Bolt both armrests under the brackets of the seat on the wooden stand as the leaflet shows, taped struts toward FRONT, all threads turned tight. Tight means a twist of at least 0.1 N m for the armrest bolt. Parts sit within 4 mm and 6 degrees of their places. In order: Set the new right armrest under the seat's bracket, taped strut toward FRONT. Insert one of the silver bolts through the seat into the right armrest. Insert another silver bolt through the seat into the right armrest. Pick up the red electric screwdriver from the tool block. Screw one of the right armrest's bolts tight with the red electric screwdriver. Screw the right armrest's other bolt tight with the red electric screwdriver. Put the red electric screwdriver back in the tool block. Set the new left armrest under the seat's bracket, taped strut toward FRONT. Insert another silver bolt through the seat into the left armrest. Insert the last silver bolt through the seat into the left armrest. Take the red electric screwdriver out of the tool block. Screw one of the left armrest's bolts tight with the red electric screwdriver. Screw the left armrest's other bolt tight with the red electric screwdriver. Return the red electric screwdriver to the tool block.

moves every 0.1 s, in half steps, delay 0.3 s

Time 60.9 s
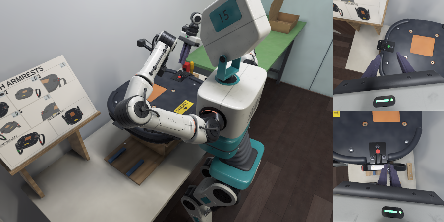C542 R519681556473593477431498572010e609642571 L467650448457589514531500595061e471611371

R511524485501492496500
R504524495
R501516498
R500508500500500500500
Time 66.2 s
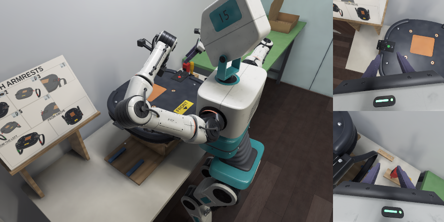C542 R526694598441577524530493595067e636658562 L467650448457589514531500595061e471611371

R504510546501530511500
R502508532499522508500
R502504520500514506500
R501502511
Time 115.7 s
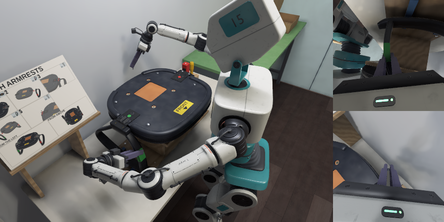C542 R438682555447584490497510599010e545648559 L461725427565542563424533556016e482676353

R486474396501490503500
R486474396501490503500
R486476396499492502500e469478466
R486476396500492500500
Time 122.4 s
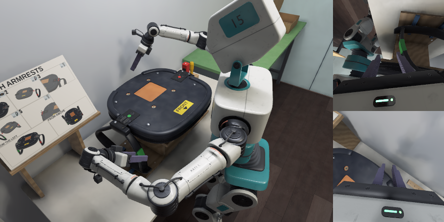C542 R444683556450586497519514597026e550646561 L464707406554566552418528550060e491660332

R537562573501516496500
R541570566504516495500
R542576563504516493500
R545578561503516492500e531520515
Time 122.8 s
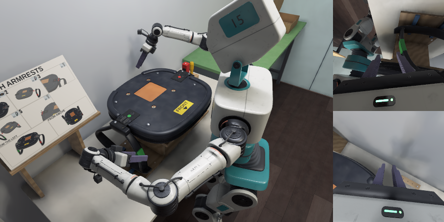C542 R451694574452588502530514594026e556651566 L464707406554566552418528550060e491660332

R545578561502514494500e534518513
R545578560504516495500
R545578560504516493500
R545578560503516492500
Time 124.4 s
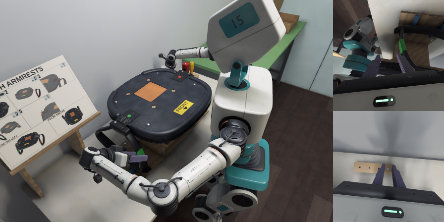C542 R485752619472593525566500575026e568669569 L464707406554566552418528550060e491660332

hold
R500508500
R498516499
R499522497
R500522500
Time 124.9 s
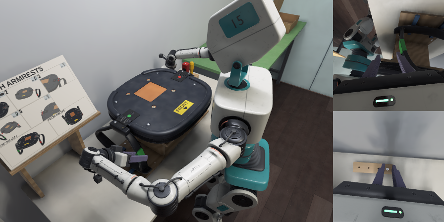C542 R485753619472593525567500574026e568670569 L464707406554566552418528550060e491661332

R500520500
R498512499
R500506500
hold
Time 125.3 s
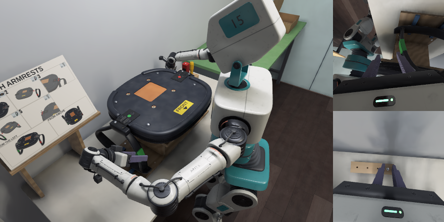C542 R485758619472593525567500574026e567672569 L464707406554566552418528550060e491661332

hold
R500500500500500500474
hold
hold
hold
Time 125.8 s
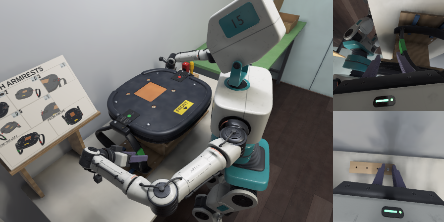C542 R485758619472593525567500574026e567672568 L464707406554566552418528550060e491661332

hold
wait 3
R500492500
R500482500
R499466497
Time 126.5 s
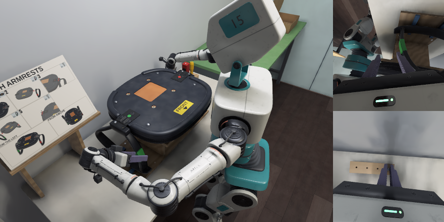C542 R485758619472593525567500574010e567672568 L464707406554566552418528550060e491661332

R494454492500498500500
R480438472500496500500
R463426452499494502500
R456418443499492502500e496468501
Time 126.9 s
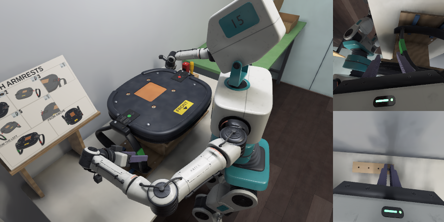C542 R484752618472593525566500575010e569669570 L464707406554566552418528550060e491661332

R456418443499492504500e489466501
R456418443499492504500e488468498
R456420441499492502500
R455418440499492502500
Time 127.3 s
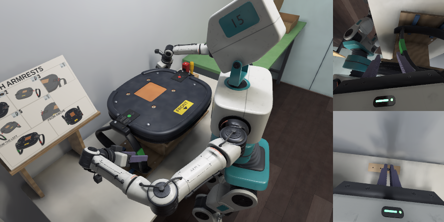C542 R475734607469592523562501578010e568663570 L464707406554566552418528550060e491660332

R456420443499492504500
R456418443497492503500
R456418443499492502500
R454418442499492504500
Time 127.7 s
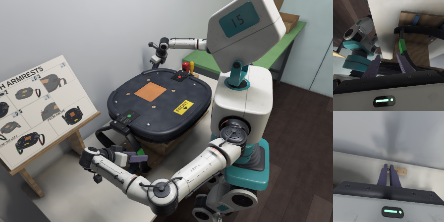C542 R466716594465591521557503582010e563657569 L464707406554566552418528550060e491660332

R456418441499492504500e465464480
R459420440499490504500e463460477
R460424438499488502500
R465434429499486502500
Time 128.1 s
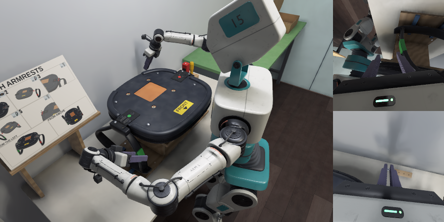C542 R456698582462591518552505585010e555650565 L464707406554566552418528550060e491660332

R470440420499484504500
R477450410499478504500
R484460402497474503500
R489468395497472503500e485484487
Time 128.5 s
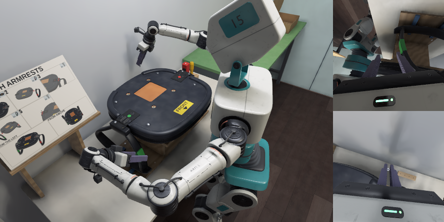C542 R448683566458590513543506590010e548644560 L464707406554566552418528550060e491660332

R489470393497472501500e483480482
R490470391497470501500
R490470391495470503500
R492470392495470503500
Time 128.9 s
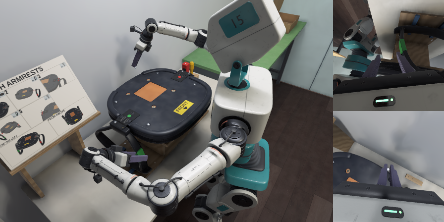C542 R445676547455589504526508596010e545642557 L464707406554566552418528550060e491660332

R492470392497470503500
R492474392499472502500e472484465
R494480392499472502500e470482463
R496490393500474500500
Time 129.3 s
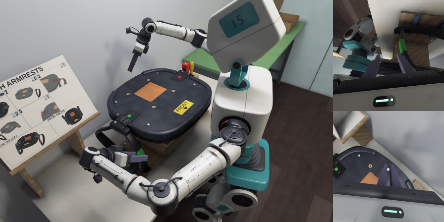C542 R442668520454588490501511599010e538638551 L464707406554566552418528550060e491660332

R498500394500476500500
R500514394503476499500
R500522394507478498500
R502526393507478498500e469496447
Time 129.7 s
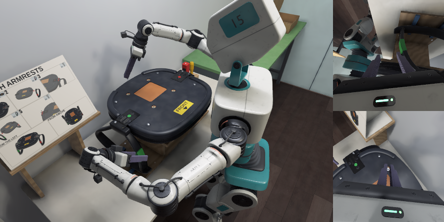C542 R441666499456588483483510598010e533636544 L464707406554566552418528550060e491660332

R504528394507478498500
R503528396507480498500
R501530397507480498500
R501528395506478500500
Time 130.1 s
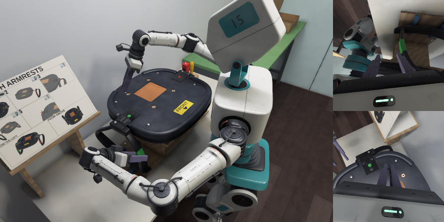C542 R441671473462590480465506593010e523635530 L464707406554566552418528550060e491660332

R503526396506478500500
R503528402507480498500e482502420
R502530412505484497500e487502424
R501530441502490501500
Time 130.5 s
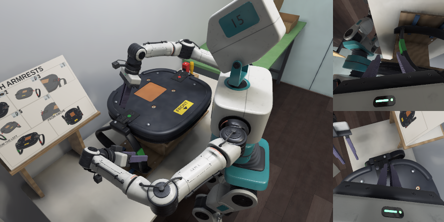C542 R441678450466592479450502587010e516637513 L464707406554566552418528550060e491660332

R501530471502494501500
R501524492
R499516497
R498508499
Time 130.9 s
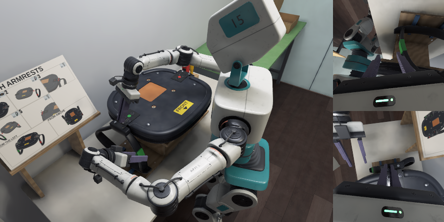C542 R441684436469593479443499582010e514639502 L464707406554566552418528550060e491660332

hold
hold
hold
R500502500
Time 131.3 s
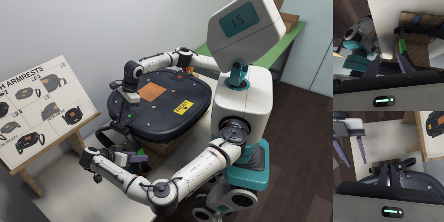C542 R441687436469593479442499582010e514640502 L464707406554566552418528550060e491660332

R500504500
R498506499
R498508499
R501510498
R501510498
R500510500
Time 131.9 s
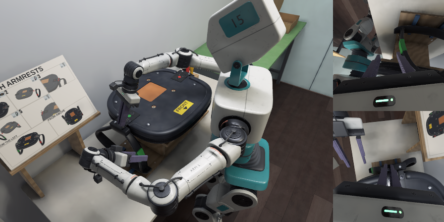C542 R441688436469593479442499582010e514640502 L464707406554566552418528550060e491660332

R500508500
R500506500
hold
hold
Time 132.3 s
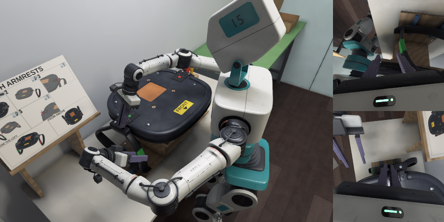C542 R441690436469593479442499582010e513641502 L464707406554566552418528550060e491660332

hold
R500500500500500500510
R500500500500500500509
hold
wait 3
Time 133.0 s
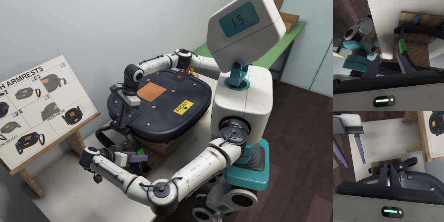C542 R441690436469593479442499582018e513642502 L464707406554566552418528550060e491660332

R500492500
R500478500
R499462508499502502503
R498452525499504502500
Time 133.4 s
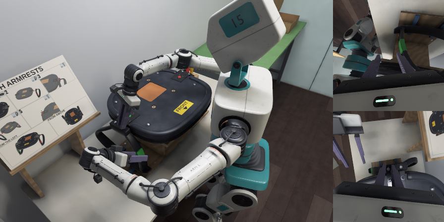C542 R441690436469593479442499582019e513642502 L464707406554566552418528550060e491660332

R495456553498508506511
R493466584497512509500e516484579
R490474604497514509519e524488592
R489476608499516510500
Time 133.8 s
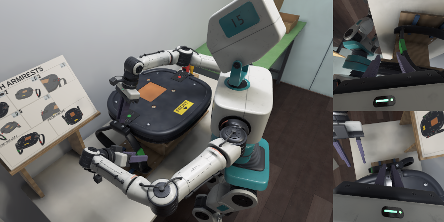C542 R440681442466592480445498584019e515638506 L464707406554566552418528550060e491660332

R490476606499516510507
R492476607498516512500
R491478609498516512508
R489476608499516510500e538498563
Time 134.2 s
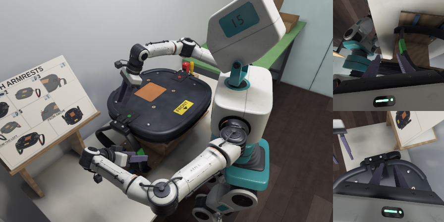C542 R439676462457589482454496589045e519636521 L464707406554566552418528550060e491660332

R489476608497516509508e541496560
R491476609499516510500
R493478609499516510506
R494478606499516510500
